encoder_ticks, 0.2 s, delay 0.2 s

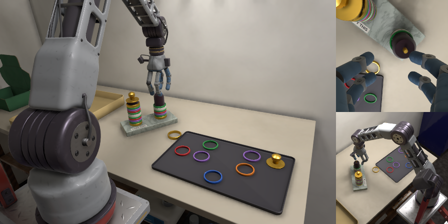R joints -13 32 97 0 51 7, 843 133 168, 0 0 -100, 99 11 0, 53, tips 19 -35 147, 18 34 146, -18 35 146, -18 -35 146. Torso joints 406. Base. Camera 60 -411 524, 75 49 -44, 52 -85 -7
1896,2412,3150,2050,2632,2129,53,19,-35,147,18,34,146,-18,35,146,-18,-35,146,406,0,0,2048

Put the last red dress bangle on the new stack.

1968,2344,3321,2049,2533,2057,53,19,-34,147,18,35,146,-18,34,146,-18,-35,146,406,0,0,2048
